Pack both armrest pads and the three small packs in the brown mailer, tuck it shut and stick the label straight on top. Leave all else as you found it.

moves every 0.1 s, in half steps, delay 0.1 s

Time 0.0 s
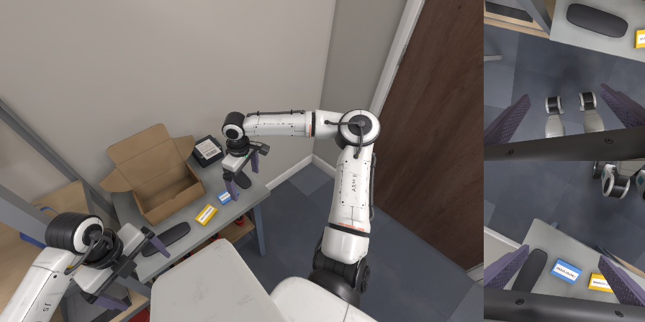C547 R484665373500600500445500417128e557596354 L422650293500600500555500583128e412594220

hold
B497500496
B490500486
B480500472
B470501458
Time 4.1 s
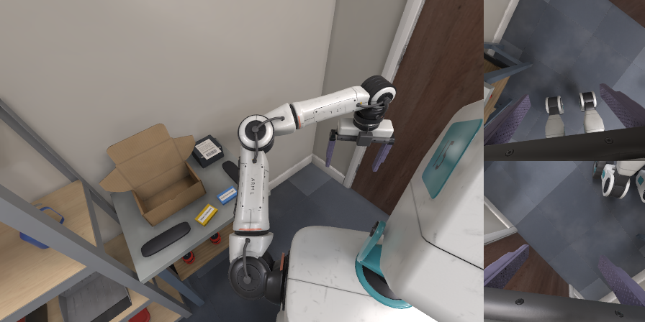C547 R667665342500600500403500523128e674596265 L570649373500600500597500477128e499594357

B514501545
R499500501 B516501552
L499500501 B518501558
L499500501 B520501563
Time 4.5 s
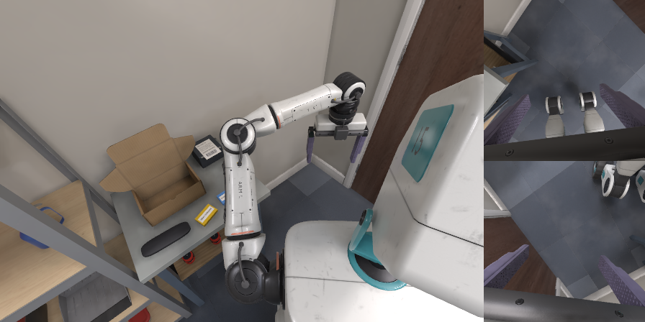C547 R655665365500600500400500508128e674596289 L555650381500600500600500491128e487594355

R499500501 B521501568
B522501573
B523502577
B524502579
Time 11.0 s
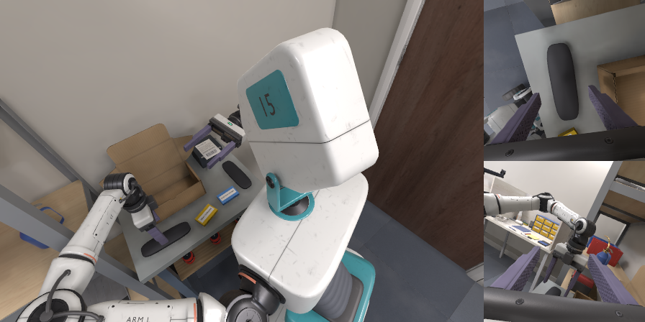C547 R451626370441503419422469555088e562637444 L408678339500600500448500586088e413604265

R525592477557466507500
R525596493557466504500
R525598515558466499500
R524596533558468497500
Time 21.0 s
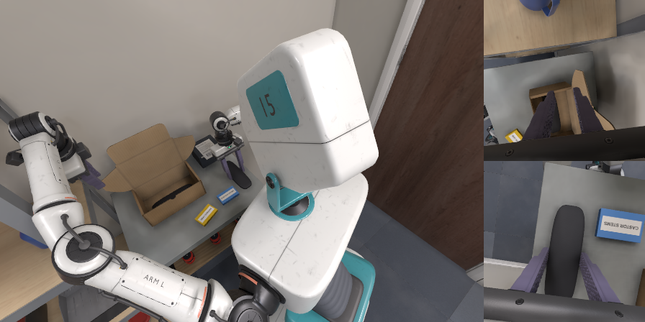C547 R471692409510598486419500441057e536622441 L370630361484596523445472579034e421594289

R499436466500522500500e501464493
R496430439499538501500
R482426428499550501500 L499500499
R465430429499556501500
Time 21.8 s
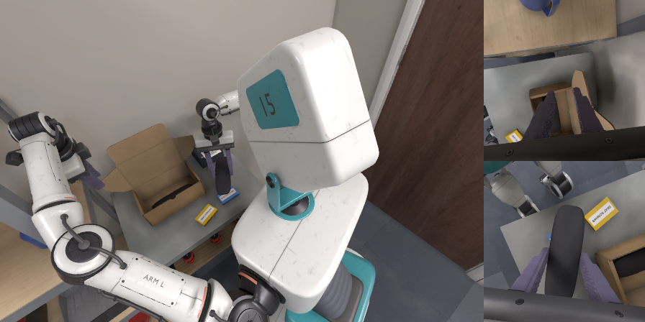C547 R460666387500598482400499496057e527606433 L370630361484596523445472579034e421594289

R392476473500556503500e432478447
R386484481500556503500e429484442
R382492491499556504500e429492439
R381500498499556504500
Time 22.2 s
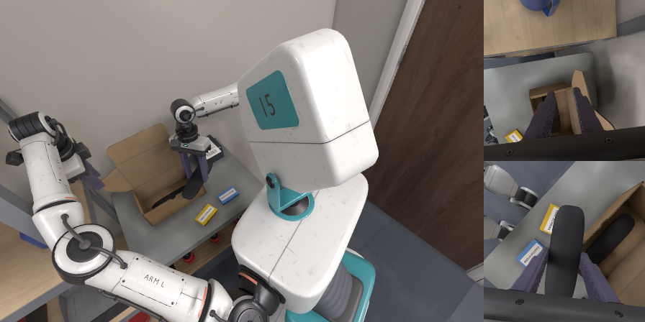C547 R437660381492598484408499539057e511600421 L370630361484596523445472579034e421594289

R386510505500556503500
R396516509500554503500
R418516511500544503500
R445514512502530504500
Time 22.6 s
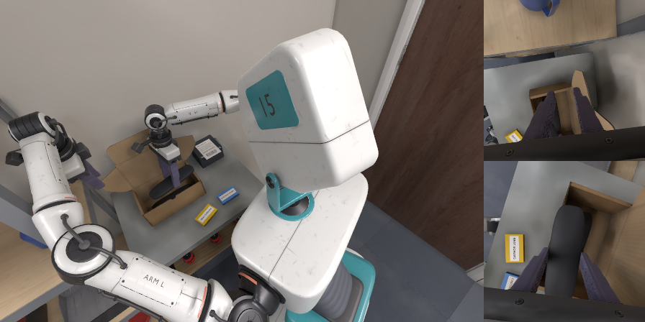C547 R413662381485598488431499573057e495603406 L370630361484596523445472579034e421594289

R472510509503516503500
hold
R500500503500500500500
hold
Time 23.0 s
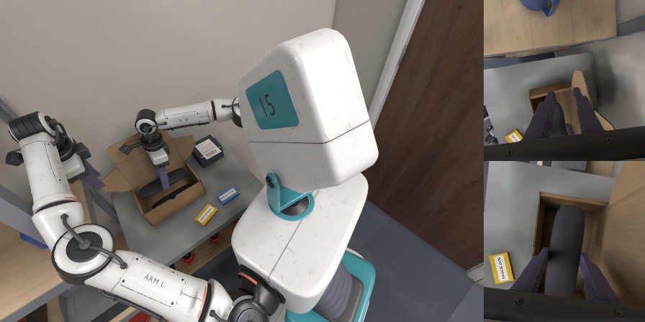C547 R405664382482598491443497582057e491606400 L370630361484596523445472579034e421594289

R500504500
R499522499499498499500
R500544500
R500562500500498497500
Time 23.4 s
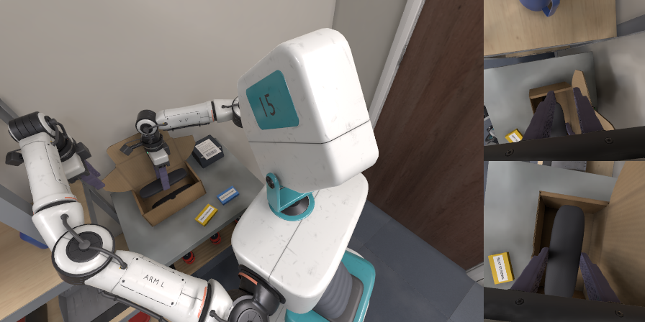C547 R405666382483598490442498582057e490607401 L370630361484596523445472579034e421594289

R500570500500498497500
R500570497500498497500
R500562500500500497500
R500546500
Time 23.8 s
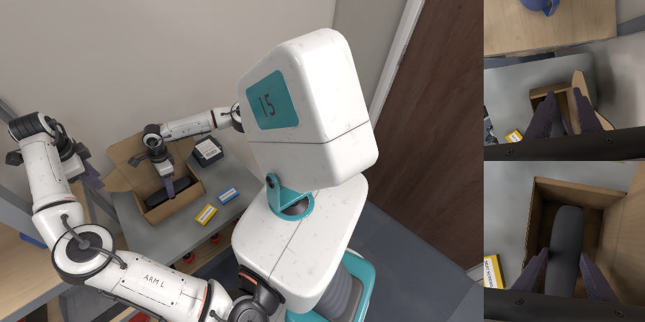C547 R405680382485598490441500581057e489613403 L370630361484596523445472579034e421594289

R500530500500500500513
R500514500
R500504500
hold
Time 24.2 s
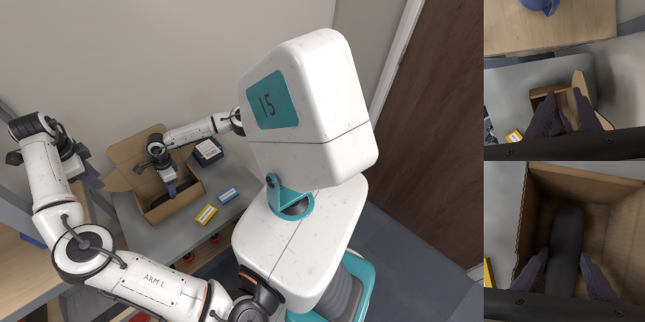C547 R405688382486598490441500581069e488617403 L370630361484596523445472579034e421594289

hold
hold
R500472500
R500442500
R500412500
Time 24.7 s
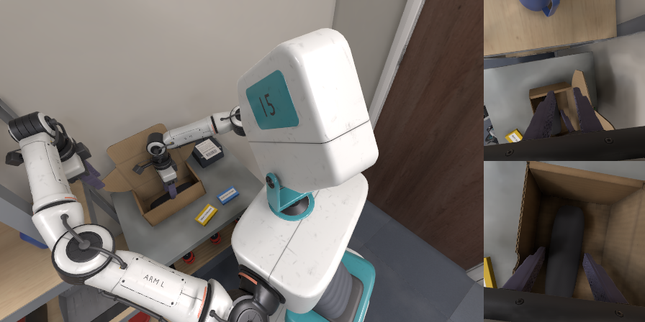C547 R405686382486598490441500581070e488616403 L370630361484596523445472579034e421594289

R506400497500500500503
R535416486499498501500e530442512
R570444472499494501507
R593464461496492502500
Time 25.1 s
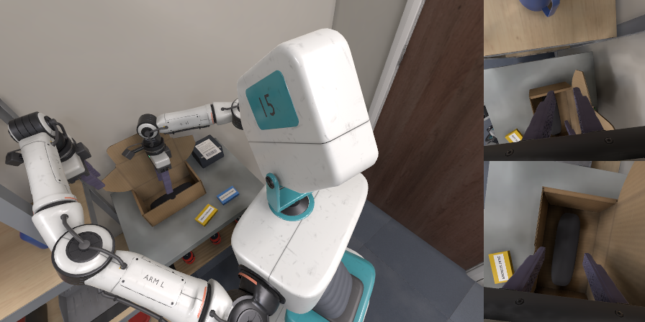C547 R408667380485598489441500581070e492606402 L370630361484596523445472579034e421594289

R602478453493488504506
R603496448490484507500
R601514447489480509500
R588544456488474510500
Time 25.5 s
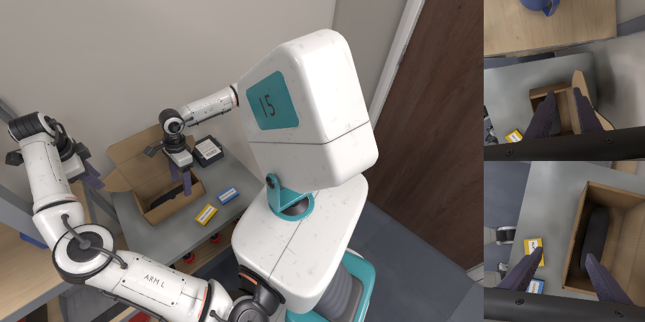C547 R429661371482597484434500575080e508597416 L370630361484596523445472579034e421594289

R568570468485472510500
R548574484488476508500e531542546
R530558498492484506500
R513532501494492503500
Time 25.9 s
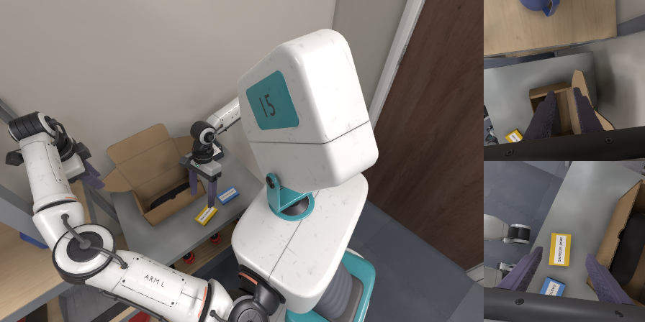C547 R444674364478594472421500562080e519603428 L370630361484596523445472579034e421594289

hold
hold
hold
R496520493
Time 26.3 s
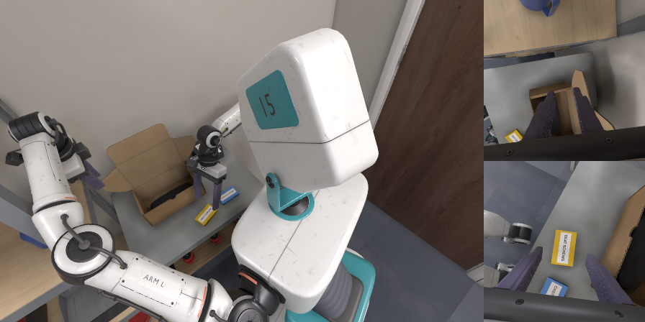C547 R446678364478592469419500559080e520606431 L370630361484596523445472579034e421594289

R491540486
R488550483
R488550483
R491542486
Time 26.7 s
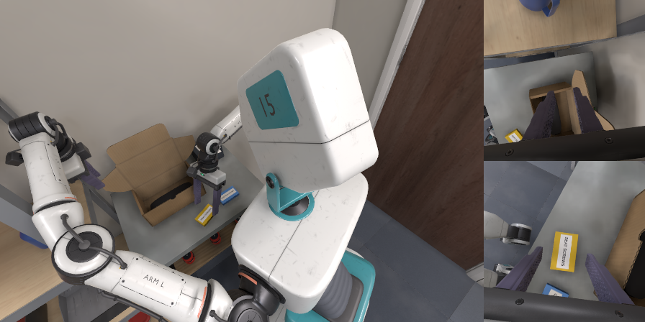C547 R444685362478593469419500559080e516609429 L370630361484596523445472579034e421594289

R494530492
R496514496
R499504499
hold
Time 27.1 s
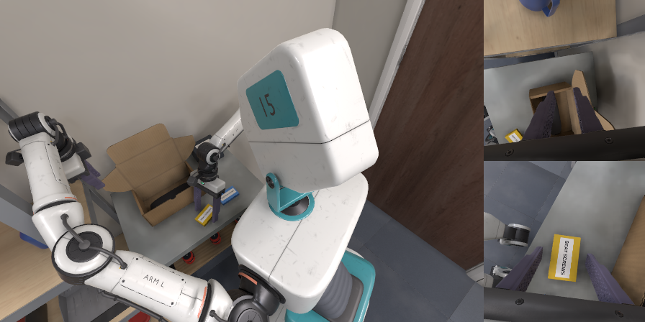C547 R443692360478593469419500559080e513611428 L370630361484596523445472579034e421594289

R500500500500498500465
hold
hold
hold
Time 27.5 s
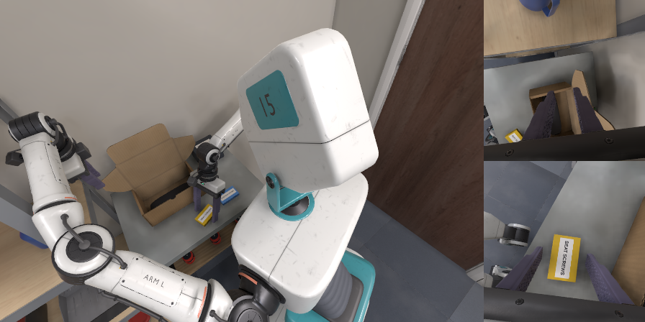C547 R443692360478593469419500558069e513612428 L370630361484596523445472579034e421594289

hold
hold
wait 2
R502478504
R500450508500502500500
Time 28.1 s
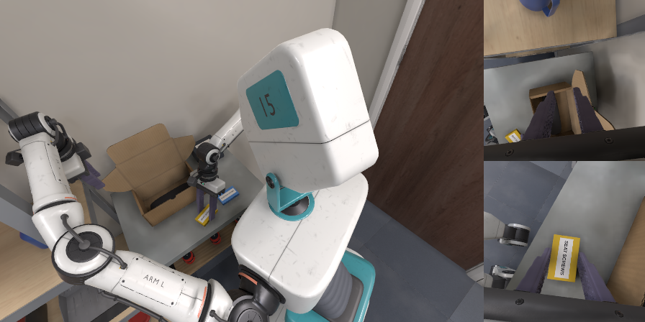C547 R443692360478593469419500558048e513612428 L370630361484596523445472579034e421594289

R488422510500508500500
R476406514501514499500e509454484
R464400524501520499500e506450479
R453406538500526500500
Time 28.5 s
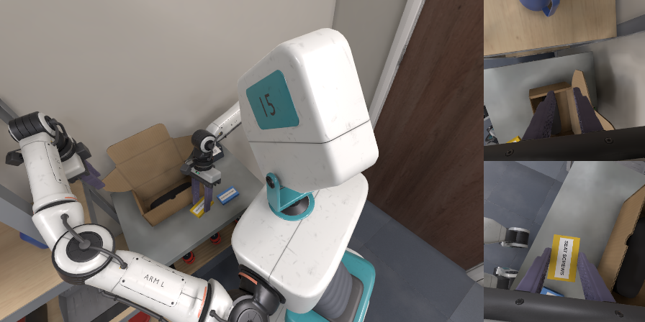C547 R440676362477593471422500563048e516605427 L370630361484596523445472579034e421594289

R441434563500528500500
R432466579501526501500
R428494586501520501500
R432510584501514501500
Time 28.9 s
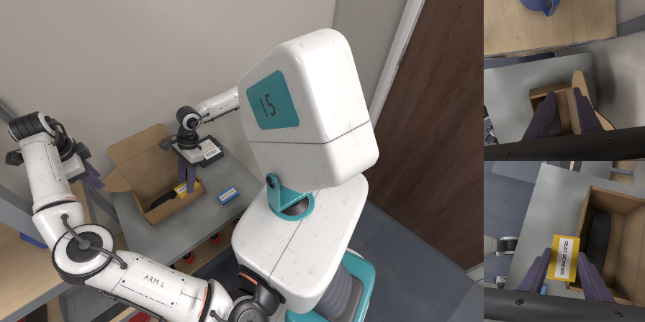C547 R428661375472593476436500577048e514600424 L370630361484596523445472579034e421594289

R446516567
R462514547501504501500
R481508523
hold
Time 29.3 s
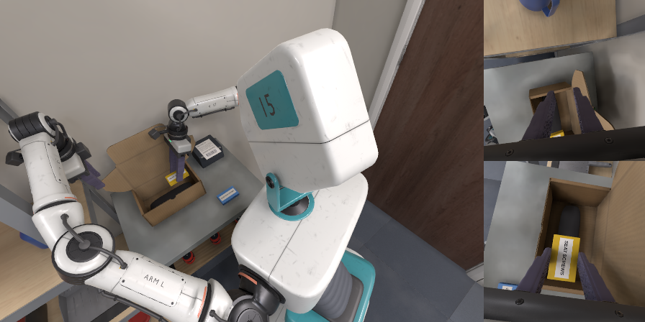C547 R416664389470593478441500581048e509606423 L370630361484596523445472579034e421594289

hold
hold
R499526501
R499554501499498501500e497518509
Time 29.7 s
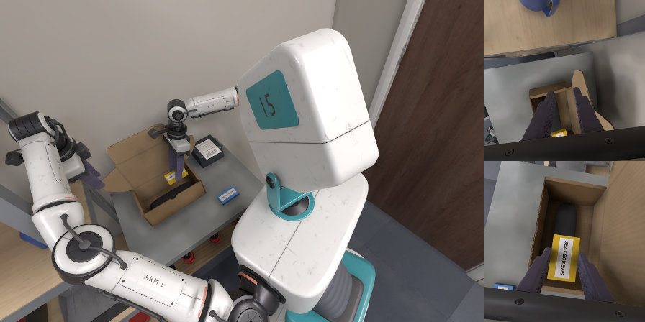C547 R415664390470593478441500581048e509606423 L370630361484596523445472579034e421594289

R500574503
R501574501
R501560499
R500538500501500499514
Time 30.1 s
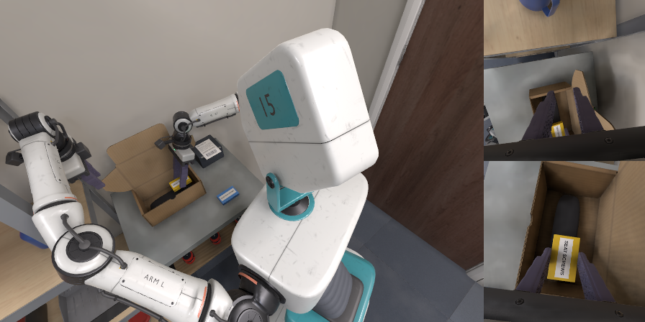C547 R415678391469592478441500581048e508612425 L370630361484596523445472579034e421594289

R500518500
R500506500500500500500
hold
hold
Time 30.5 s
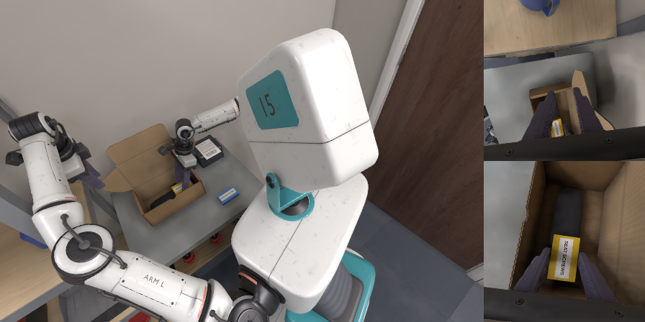C547 R415684391470593478441500581062e508614426 L370630361484596523445472579034e421594289

hold
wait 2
R500474500
R500444500
R503418500
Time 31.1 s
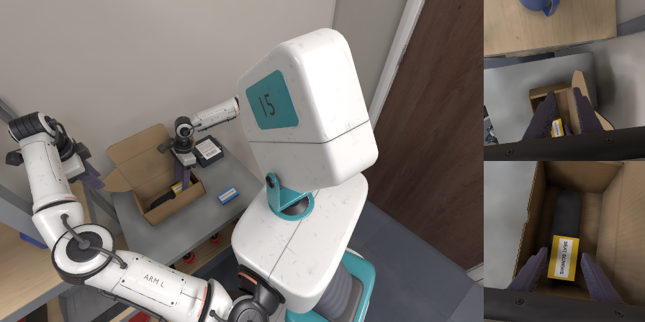C547 R415680391469593478441500581062e508613425 L370630361484596523445472579034e421594289

R514410500500500500507
R551434498
R590468497500498500514e576468536
R609494495e591478541
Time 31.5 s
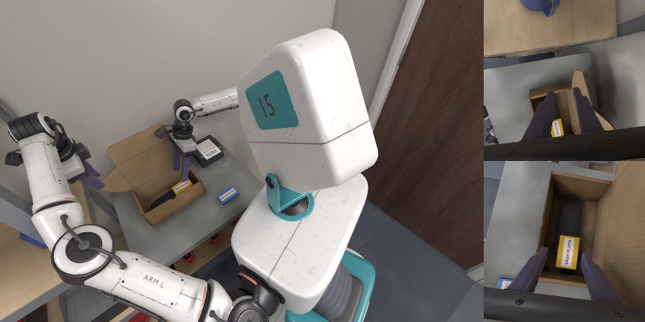C547 R423664390469593478441499581062e513606426 L370630361484596523445472579034e421594289

R613508490499500499518e592492539
R611524486e588502535
R608536484500498497500e582510530
R603546481e576516524
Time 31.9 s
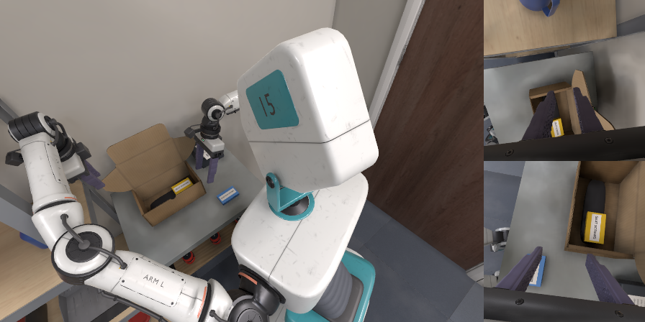C547 R447667388469592478440499580080e533603435 L370630361484596523445472579034e421594289

R594550481e569520520
R574544485e556518516
R551534490
R524518495
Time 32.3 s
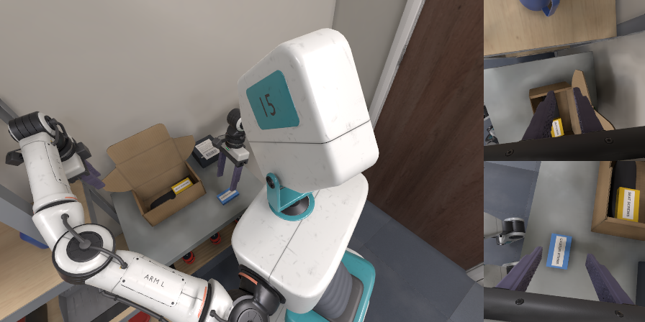C547 R465676385469593478440499580080e548607439 L370630361484596523445472579034e421594289

R507506498
hold
hold
R494520495
R488540489500502500500
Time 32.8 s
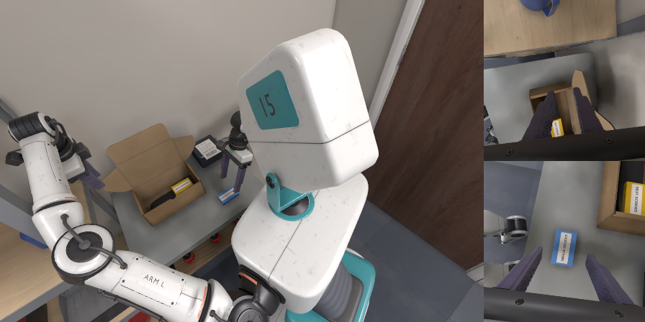C547 R467678384470593478440500580080e550608440 L370630361484596523445472579034e421594289

R484550488500504500500
R484550488
R487542491499502501500
R490530493
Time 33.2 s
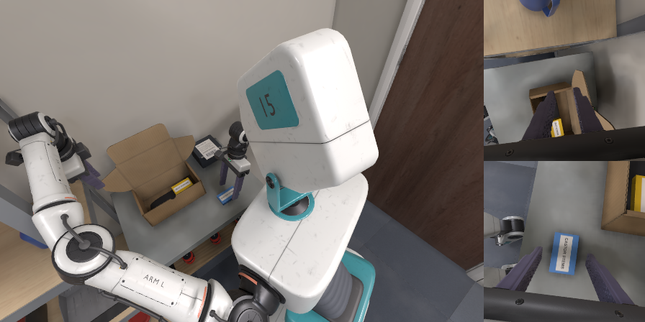C547 R464688382470593478441500581080e544610440 L370630361484596523445472579034e421594289

R494514497
R499504499
hold
R500500500500500500465
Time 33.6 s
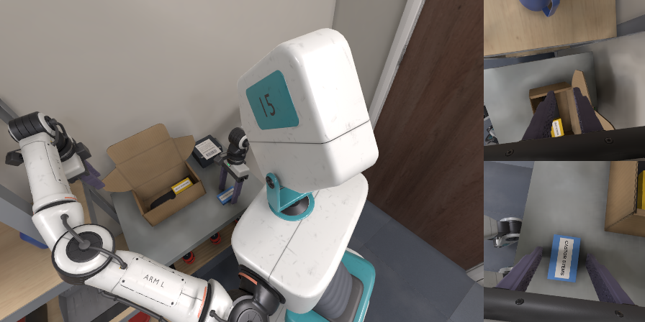C547 R463692381469593478442500581080e542611440 L370630361484596523445472579034e421594289

Re500492497
hold
hold
hold
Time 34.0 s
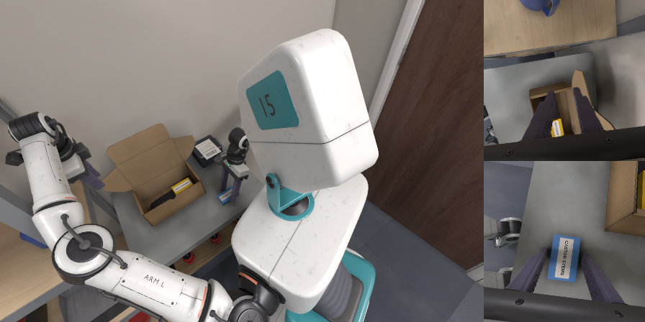C547 R462692381469593478442500581053e541610440 L370630361484596523445472579034e421594289

hold
hold
R500500500500500500495
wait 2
R500478500
R493454496
R468440478
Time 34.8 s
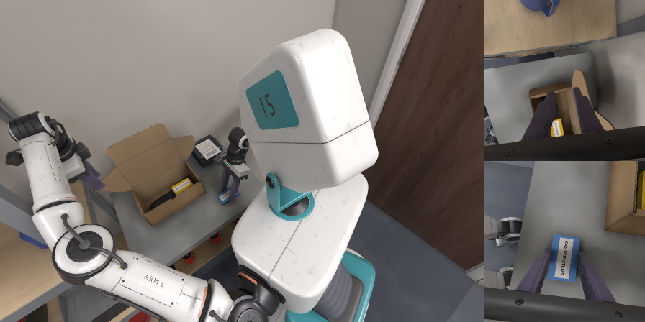C547 R463690381469593478442500581049e542610440 L370630361484596523445472579034e421594289

R441434461
R425430454
R421426459500498500500
R417428469e433468454
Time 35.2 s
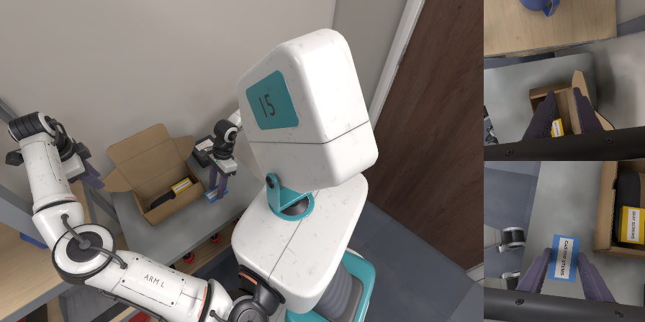C547 R451676374470593478442500581049e531603434 L370630361484596523445472579034e421594289

R409434480
R399450494
R391470505
R384488512
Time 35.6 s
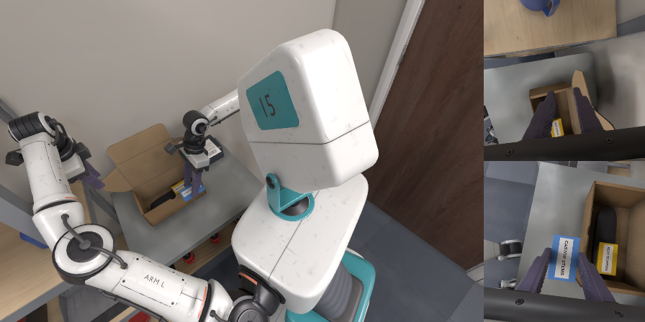C547 R432662369471593478441501581049e516599424 L370630361484596523445472579034e421594289

R383500517
R387510518
R395514519
R414514516
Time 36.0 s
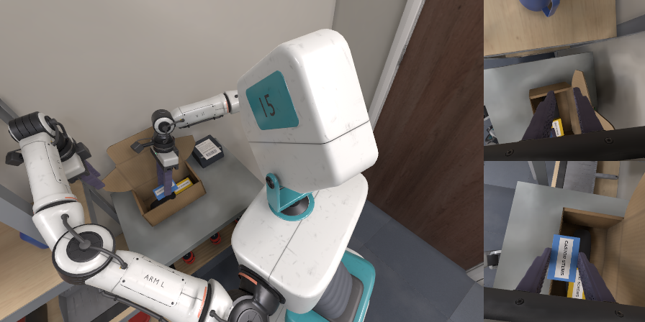C547 R407661372471593477440501580049e498605411 L370630361484596523445472579034e421594289

R437512512
R465508508
hold
R499500504501500501500
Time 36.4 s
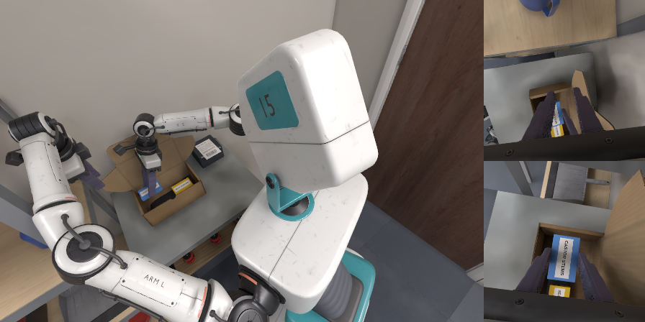C547 R393664374470593477441501580049e487612398 L370630361484596523445472579034e421594289

hold
hold
R501526501
R503554503
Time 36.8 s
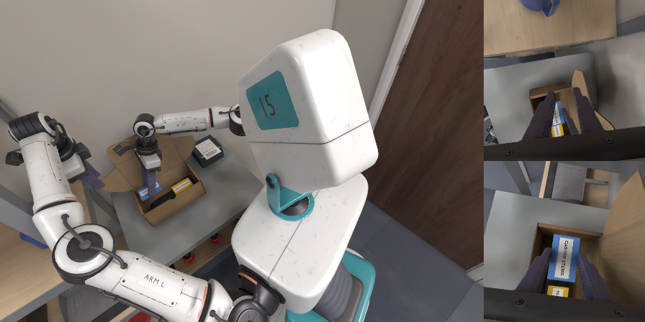C547 R393664374470593478441500580049e487612398 L370630361484596523445472579034e421594289

R503572503
R500574500
R500560500
R500540500500500500513
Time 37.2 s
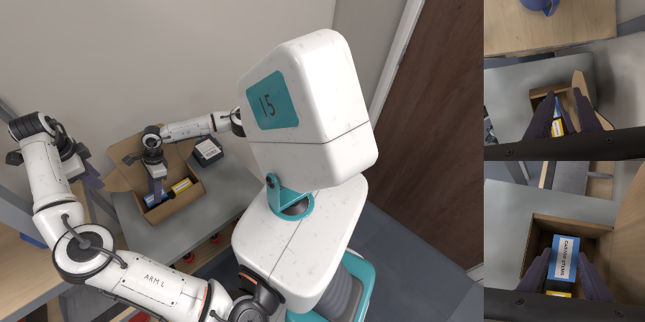C547 R393678374470593478441500580049e488618403 L370630361484596523445472579034e421594289

R500518500
hold
hold
hold
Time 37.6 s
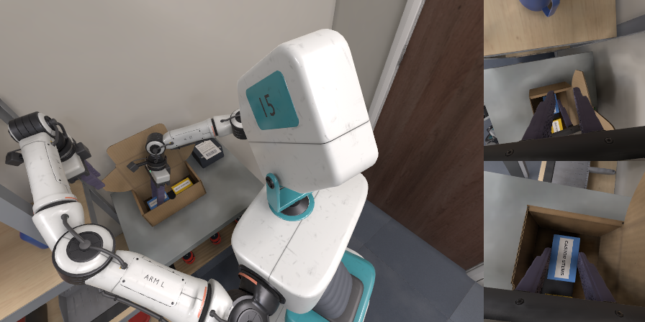C547 R393684374470593478441500580049e488620404 L370630361484596523445472579034e421594289

hold
hold
hold
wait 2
R509482503
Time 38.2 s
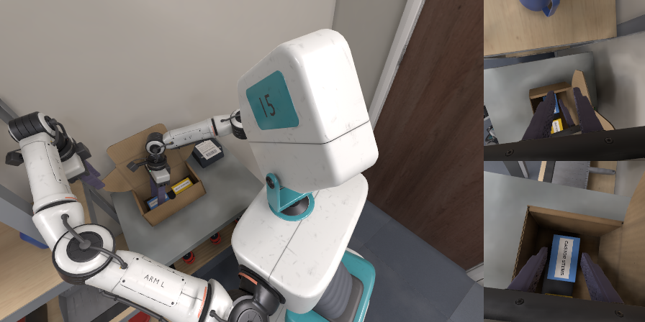C547 R393684375470593478441500580062e488620404 L370630361484596523445472579034e421594289

R520466505e519470518
R536470512e532466536
R550486517e541474550
R557492518e547478552
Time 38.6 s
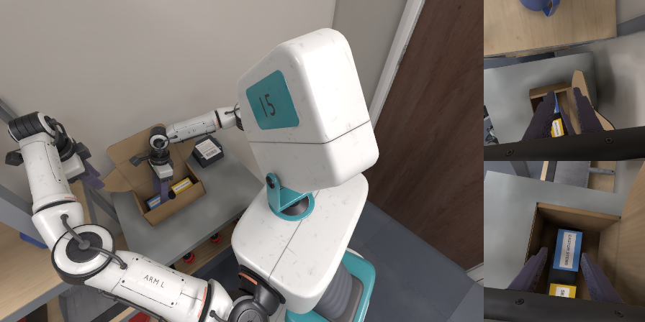C547 R399678376470593478441500580062e491615408 L370630361484596523445472579034e421594289

R556494514e545480545
R545494496
R533498479
R526500469
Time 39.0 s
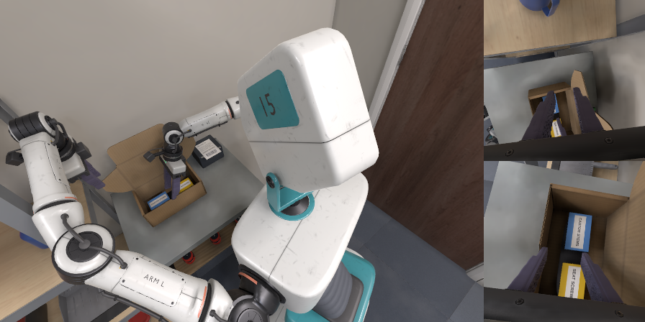C547 R410677377469593478441499581061e501611418 L370630361484596523445472579034e421594289

R520502470
R513502480
hold
hold
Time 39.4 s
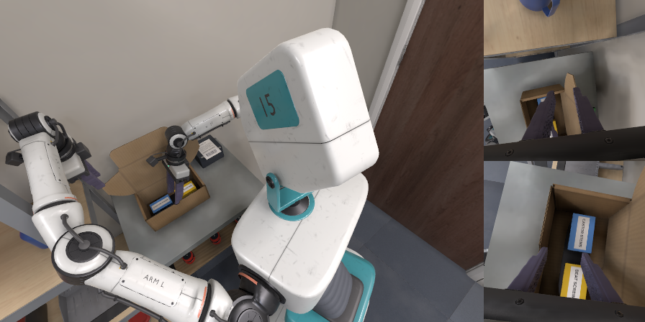C547 R413677372469593478441500581062e502609418 L370630361484596523445472579034e421594289

hold
R496474507
R495448514500500500503
R518434525499500501500
R551438534497500503504
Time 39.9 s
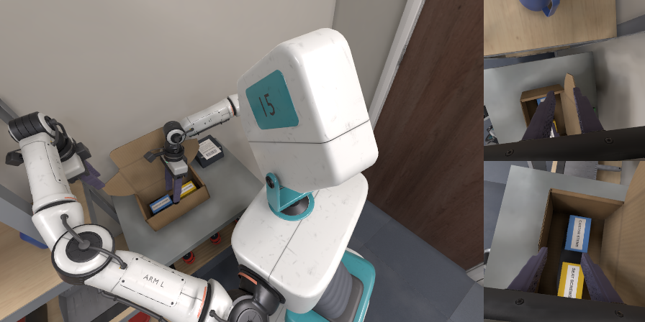C547 R413672374470593478441500581062e503607418 L370630361484596523445472579034e421594289

R579456547
R595474553497502503500
R600486560497502503500e608496557
R597492569497500503504e609506550
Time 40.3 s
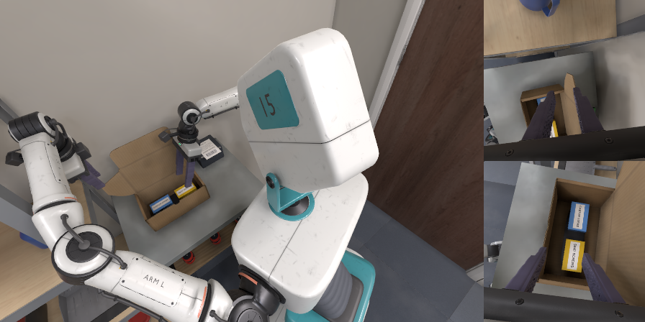C547 R428662383467591477441500581066e520603429 L370630361484596523445472579034e421594289

R589494578
R578496586497500500500
R557498597496500502500
R532500606497500503500
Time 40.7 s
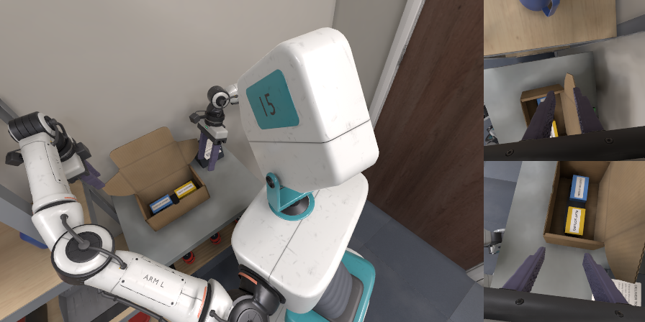C547 R448660400465590475442500581070e543607439 L370630361484596523445472579034e421594288

R489502605497502503500e510518507
R455504595e466506498
R444504568500502500500e447502495
R450502541e452500493
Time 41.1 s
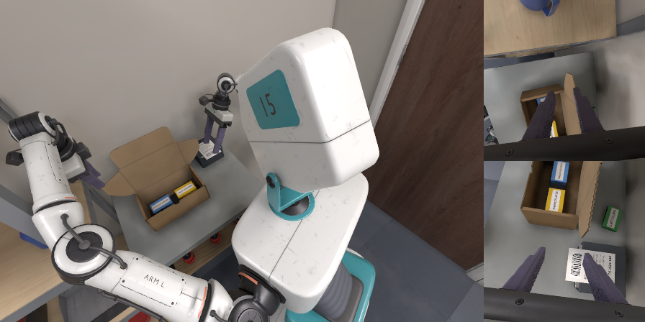C547 R447660422462589473442501582070e547612441 L370630361484596523445472579034e421594289

R471500517501500501500
R489500503
hold
hold
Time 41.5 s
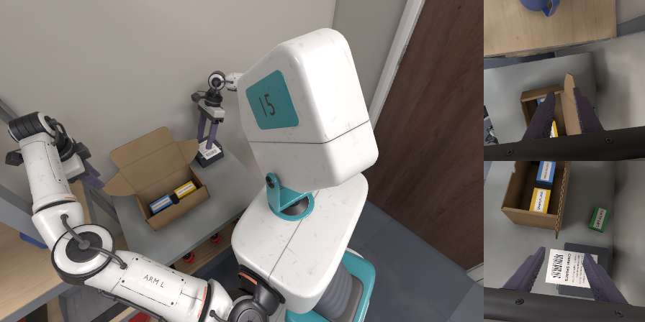C547 R440660428462588473442500582070e540612440 L370630361484596523445472579034e421594289

R494508527499502501506
R483514553497506506517
R450516557493514510500
R417516545492522514519
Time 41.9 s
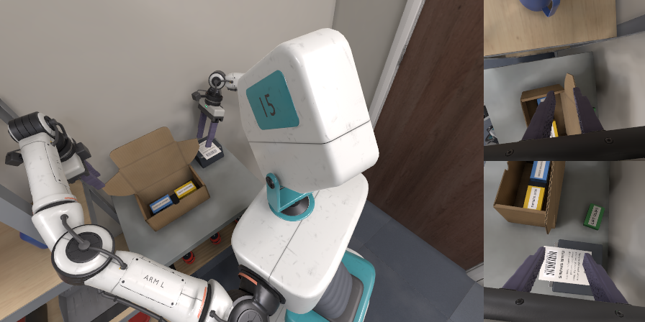C547 R439662433460587473444500583070e539614440 L370630361484596523445472579034e421594289

R400526508493524516500
R401536474493522516500
R422536463495516512500
R447530469497510509500
